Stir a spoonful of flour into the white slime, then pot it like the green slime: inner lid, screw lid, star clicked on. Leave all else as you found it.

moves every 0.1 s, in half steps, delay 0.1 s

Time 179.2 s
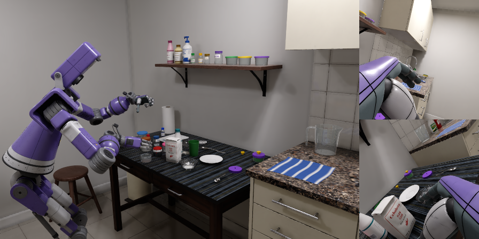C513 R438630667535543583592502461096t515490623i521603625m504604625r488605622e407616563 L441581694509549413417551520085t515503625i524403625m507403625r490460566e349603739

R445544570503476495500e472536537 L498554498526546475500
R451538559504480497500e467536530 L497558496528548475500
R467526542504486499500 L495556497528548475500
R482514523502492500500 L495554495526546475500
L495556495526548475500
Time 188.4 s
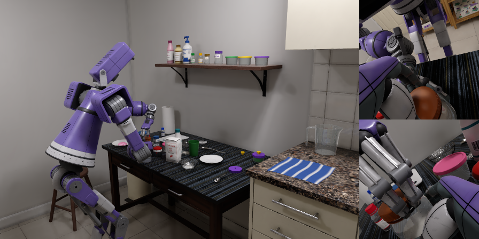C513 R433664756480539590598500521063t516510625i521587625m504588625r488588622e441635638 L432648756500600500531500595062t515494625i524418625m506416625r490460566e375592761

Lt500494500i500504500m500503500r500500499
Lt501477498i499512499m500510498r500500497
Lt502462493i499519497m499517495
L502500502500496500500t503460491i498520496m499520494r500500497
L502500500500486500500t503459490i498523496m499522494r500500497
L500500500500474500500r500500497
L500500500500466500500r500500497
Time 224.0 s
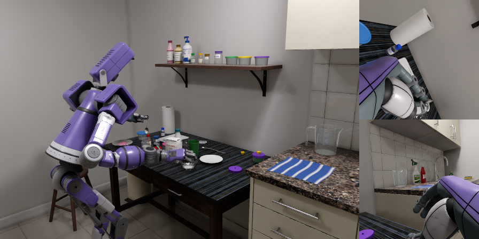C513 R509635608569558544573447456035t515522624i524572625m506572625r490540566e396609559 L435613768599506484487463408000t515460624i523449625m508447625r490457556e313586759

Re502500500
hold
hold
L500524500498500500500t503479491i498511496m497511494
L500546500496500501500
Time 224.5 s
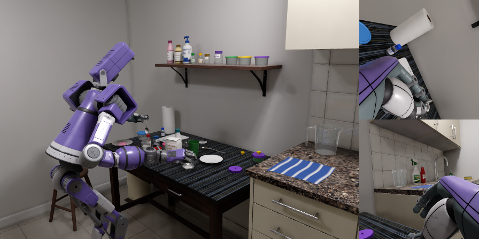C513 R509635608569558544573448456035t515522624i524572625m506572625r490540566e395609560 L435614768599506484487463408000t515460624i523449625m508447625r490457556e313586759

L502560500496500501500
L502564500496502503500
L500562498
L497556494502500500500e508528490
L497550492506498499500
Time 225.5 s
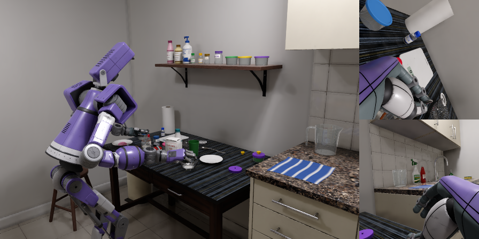C513 R509635608569558544573448456035t515522624i524572625m506572625r490540566e395609560 L434641765598506483487460409000t515460624i524449626m507447625r490457556e317601754

L501510504466500512500
L503504508467500510500
L506502509471500509500e522450533
L506498509477502508500e534430545
L505492515483500507500e535426541
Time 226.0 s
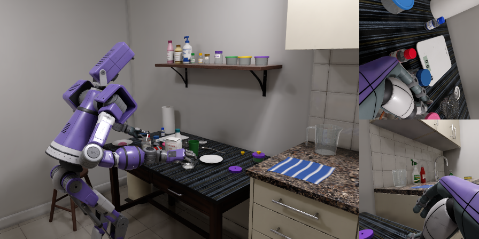C513 R509635608569558544573448455035t515522624i524572625m506572625r490540566e395609560 L435643766598510481492434425000t515460624i524449625m508447625r490457556e319593759

L503490516483500507500e534428533
L503490518481500507500e537426528
L505496519477500508500e543426525
L506496523473500509500e546428520
L507500527468500512500e545434515
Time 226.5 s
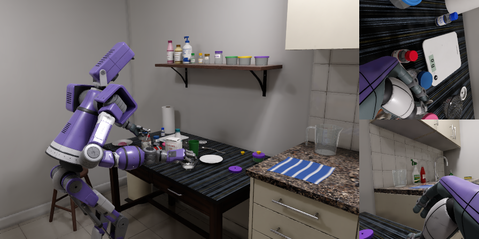C513 R509635608569558544573448455035t515522624i524572625m506572625r490540566e395609560 L436641771597512479496420440000t515460624i524449625m508447625r490457556e330573768

L507502529462500515500t505479491m498512493e540444509
L509500529460500515500
L509498527460500513500
L508500525456502514500
L508506521448502517500e521514502
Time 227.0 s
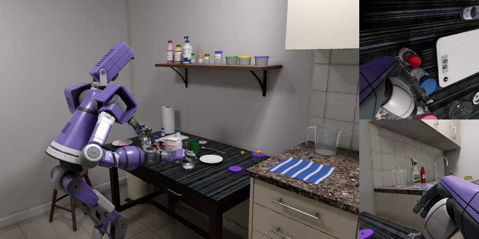C513 R509635608569558544573448456035t515522624i524572625m506572625r490540566e395609560 L438641778595515474507404473000t516460624i524449625m509448625r490457556e340561770

L506508513448500517500e521526502
L501504508452500516500e516530501
L503490504463500510500e512518500
L498480500479500508500e502500500
L500454500490500504500t505479491m496513493e484488499
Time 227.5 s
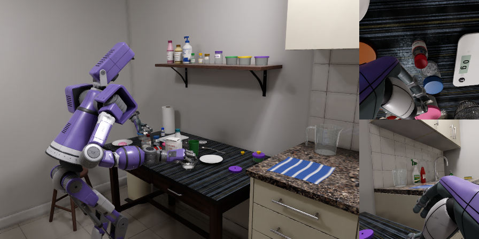C513 R509635608569558544573448456035t515522624i524572625m506572625r490540566e395609559 L439641781593515467520403513000t516460624i524449625m509448625r490457556e344566771

L500428500496500501500e467482498
L500410498e461482497
L500408498e465484496
L500422500e475486496
L500446500
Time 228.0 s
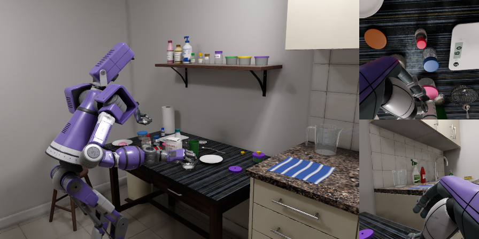C513 R509635608569558544573448456035t515522624i524572625m506572625r490540566e395609559 L439620781593515467521403515000t516460624i524449626m508448625r490457556e337562770

L500472500
hold
hold
L502500500
hold
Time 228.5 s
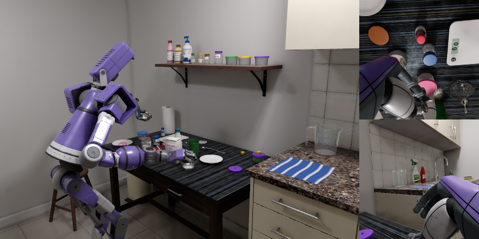C513 R509635608569558544573448455035t515522624i524572625m506572625r490540566e395609560 L439615781593515467521404515000t516460624i524449626m508448625r490457556e335560769

L500500500
hold
L500500500e496520501
Le492534499
Le489538498
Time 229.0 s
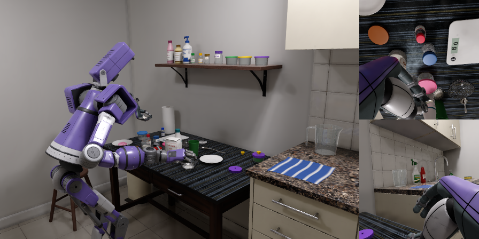C513 R509635608569558544573448456035t515522624i524572625m506572625r490540566e395609560 L439615781593515467521404516000t516460624i524449626m508448625r490457556e335561770

Le491534497
Lt506479491i497510496e493536497
Le495534497
Le497534496
Le497536494
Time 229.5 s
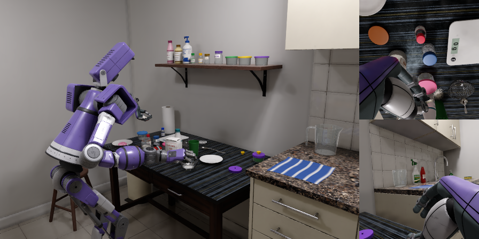C513 R509635608569558544573448456035t515522624i524572625m506572625r490540566e396609559 L439614781593515467521404515000t517460624i525449626m508448625r490457556e332571769

Le499536494
Le501536494
Le503538493
Le505540491
Le507540491
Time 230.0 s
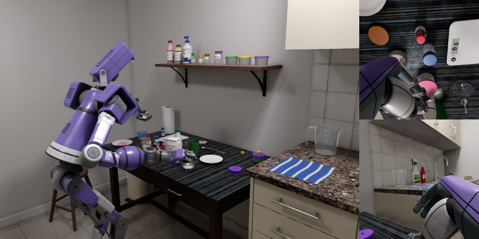C513 R509635608569558544573448456035t515522624i524572625m506572625r490540566e395609559 L439615781593515467521404516000t517460624i525449626m508448625r490457556e332581767

Le508542488
Le512546488
Le516546485
Le520546484
Le523548482
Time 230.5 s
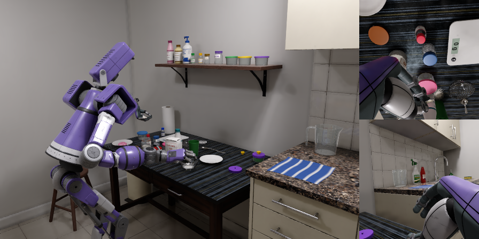C513 R509635608569558544573448456035t515522624i524572625m506572625r490540566e395609560 L439614781593515467521404516000t517460624i525449626m508448625r490457556e335593764

Le520540484
hold
hold
hold
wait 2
B500497496
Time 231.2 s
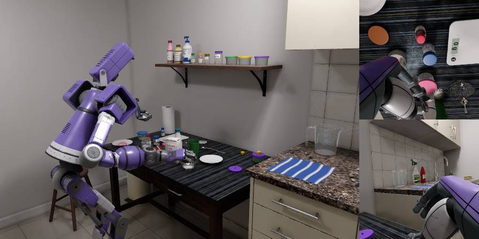C513 R509635608569558544573448456035t515522624i524572625m506572625r490540566e395609560 L439615781593515467521403516000t517460624i525449626m508448625r490457556e339600761

B500492489
B500487483
B500483477
B500479471
B499476466
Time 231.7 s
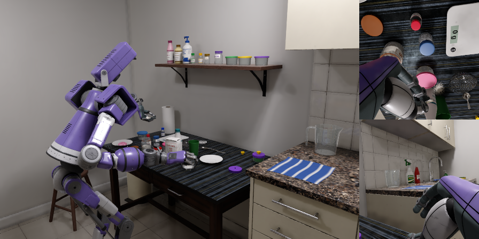C513 R511635598571558541570448452035t515522624i524572625m506572625r490540566e395609554 L449615773591515462522403515000t517460624i525449626m508448625r490457556e348600758

B499472460
B499468457
B499466455
B499465452
B499465450
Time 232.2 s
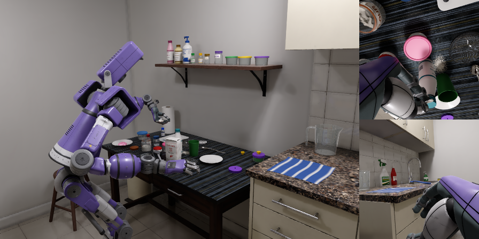C513 R512635564576558530562448442035t515522624i524572625m506572625r490540566e390609539 L477615747585515449524403511000t517460624i525449626m508448625r490457556e375600748

B498463449
B498462448
B499464449
B499465450
B499467454
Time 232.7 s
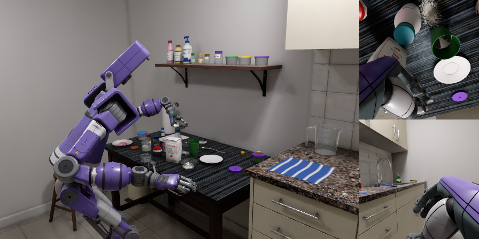C513 R505635522580558515550448431035t515522624i524572625m506572625r490540566e381609521 L507614708573515433525403506000t517460624i525449626m508448625r490457556e406600729

B499469457
B499471461
B499476467
B500479471
B500483476
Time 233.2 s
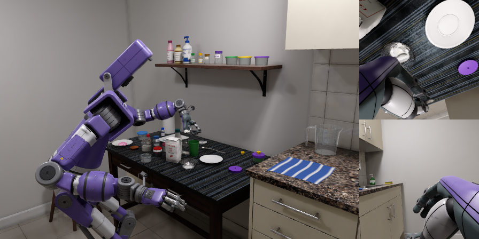C513 R494635489582558502539448424035t515522624i524572625m506572625r490540566e372609507 L525614673562515423526404502000t517460624i525449626m508448625r490457556e429600709

B500488483
B500493490
B500497496
hold
hold
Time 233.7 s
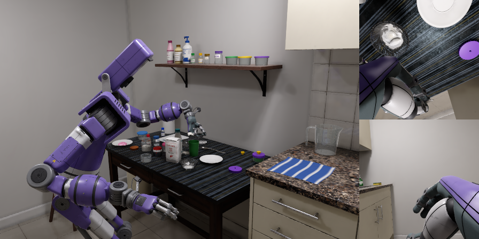C513 R489635478582558497534448422035t515522624i524572625m506572625r490540566e368609503 L530614659557515419526403501000t517460624i525449626m508448625r490457556e436600701

hold
hold
L500514510502500500500
L501528520504500501500
L501542528506500501500
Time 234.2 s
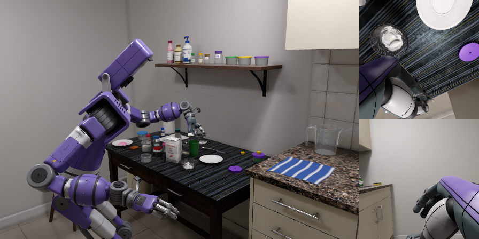C513 R489635478582558497534448422035t515522624i524572625m506572625r490540566e368609503 L530617661557516420526403500000t517460624i525449626m508448625r490457556e436600701

L502552534508500501500
L501558538510500500500
L501560538510502500500
L503562540511502502500t506479491m497511494
L503562540511500502500
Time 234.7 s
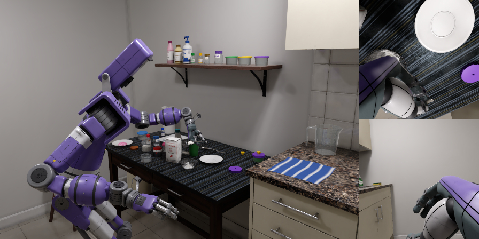C513 R489635478582558497534448422035t515522624i524572625m506572625r490540566e368609503 L530632671556522421526404492000t517460624i525449626m508448625r490457556e435602700

L503562540510500500500
L501562540510500500500
L501554538510500500500
L502546532508500501500
L502538524506500501500
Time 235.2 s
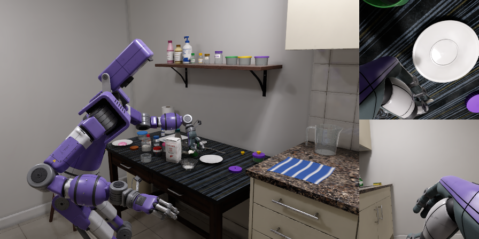C513 R489635478582558497534448422035t515522624i524572625m506572625r490540566e368609503 L531648682556530422527405483000t517460624i525449626m507448625r490457556e437604698

L501524516504500501500
L499512508
L500504502
hold
hold
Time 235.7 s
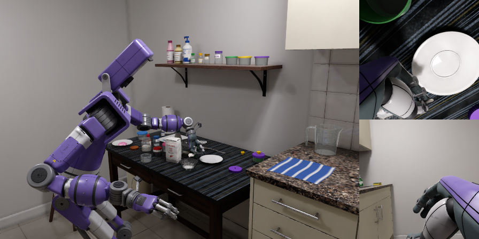C513 R489635478582558497534448422035t515522624i524572625m506572625r490540566e368609503 L531653685555532423527406480000t517460624i525449626m507448625r490457556e439605697

hold
L499494496507500495500
L499490492514504487500
L498486490519506482500
L498484488525508479500
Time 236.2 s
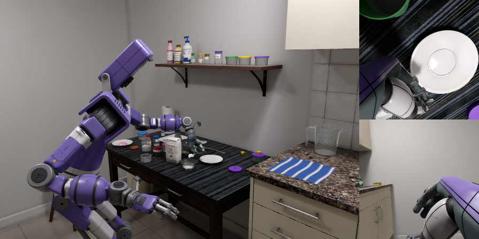C513 R489635478582558497534448422035t515522624i524572625m506572625r490540566e368609503 L531651684556534425521406473000t517460624i525449626m507448625r490457556e436605698

L497480484528508475500
L499480482528508475500t504480492i496511495m498510495
L497480484526510475500
L497482484526510475500
L497482482528510475500e474490515
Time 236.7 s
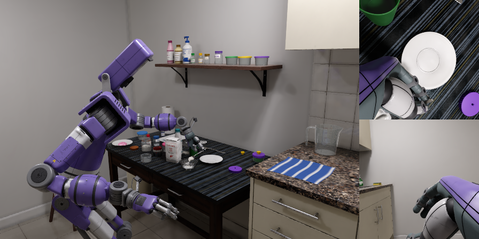C513 R489635478582558497534448422035t515522624i524572625m506572625r490540566e368609503 L530647680559540429497414449000t517460624i525449626m507448625r490457556e427604702

L495484481528510477500
L494486477526510477500
L491488473527512479500
L489488471529514479500
L489490471529514479500
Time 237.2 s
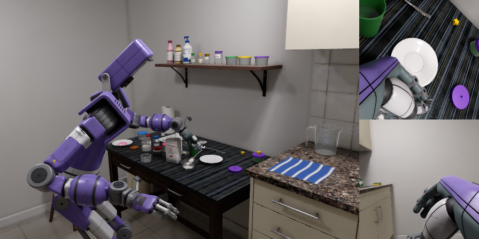C513 R489635478582558497534448422035t515522624i524572625m506572625r490540566e368609503 L529643674561545435474434430000t517460624i525449626m507448625r490457556e420603705

L489492471527512481500
L489492471525510481500
L494500479520508484500
L498508488512506490500
L501518494
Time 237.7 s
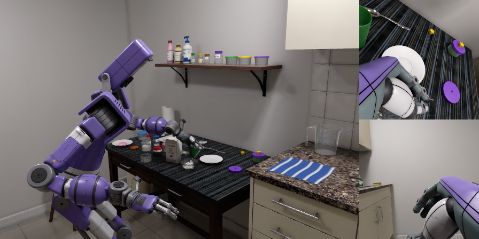C513 R489635478582558497534448422035t515522624i524572625m506572625r490540566e368609503 L526642667562549439457457421000t517460624i525449626m507448625r490457556e416606704

L504522497
L506516489
L506504479
L496500474
L480498479
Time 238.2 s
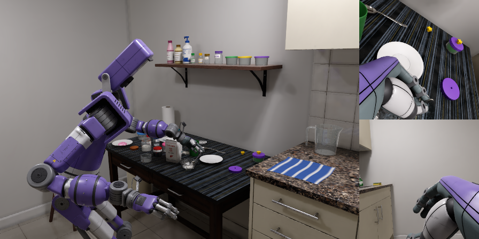C513 R489635478582558497534448422035t515522624i524572625m506572625r490540566e368609503 L527645663562549439456458421000t517460624i525449626m507448625r490457556e417609701

L470498493e480488512
L471500507
L479502522
L493502530
L509500529
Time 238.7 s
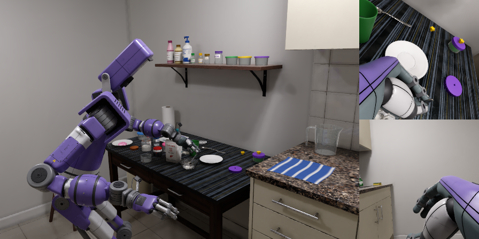C513 R489635478582558497534448422035t515522624i524572625m506572625r490540566e368609503 L521645665562549439456458421000t517460624i525449625m507448625r490457556e412607704

L522498521
L528500507
L531500491
L526498475
L517496467
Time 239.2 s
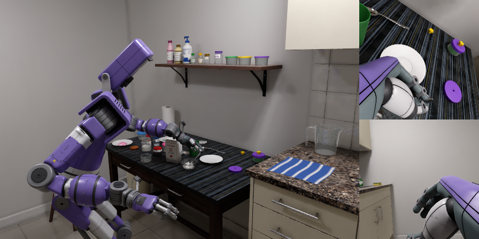C513 R489635478582558497534448422035t515522624i524572625m506572625r490540566e368609503 L528645667562549439456458421000t517460624i525449626m507448625r490457556e416607703

L494496466
L471498471
L458500491t503480492i495512495m499509495e472488515
L459500511
L473500529
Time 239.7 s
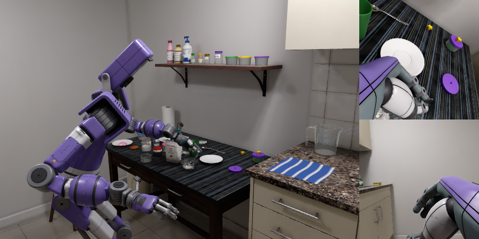C513 R489635478582558497534448422035t515522624i524572625m506572625r490540566e368609503 L522644661563549440456458420000t517460624i524448626m507448625r490457556e415610702

L489500542i497514494
L513500540
L531500529
L542500509
L541500489
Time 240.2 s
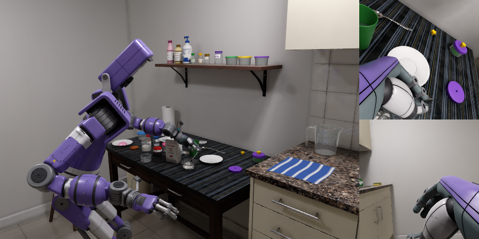C513 R489635478582558497534448422035t515522624i524572625m506572625r490540566e368609503 L524644670562549439456458421000t517460624i524449626m508448625r490457556e412605705

L526500475
L507502472
L485504482i496512494
L467506496e474488513
L458502505
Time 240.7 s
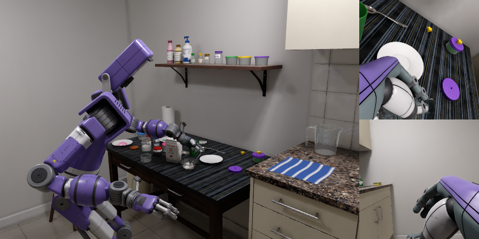C513 R489635478582558497534448422035t515522624i524572625m506572625r490540566e368609503 L527645665562549439456458421000t517460624i524449625m508448625r490457556e417609702

L460496503
L478496490
L500498476
L516500475
L524500484
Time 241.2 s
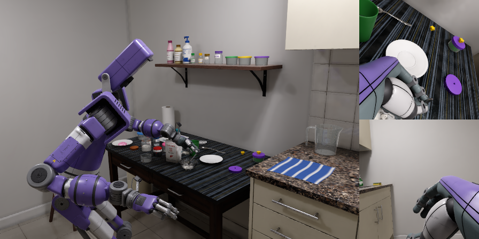C513 R489635478582558497534448422035t515522624i524572625m506572625r490540566e368609503 L521644662562549439456458421000t517460624i523448625m508448625r490457556e412607704

L518504509t502480492
L512506532
L508500543
L507494539
L515496518
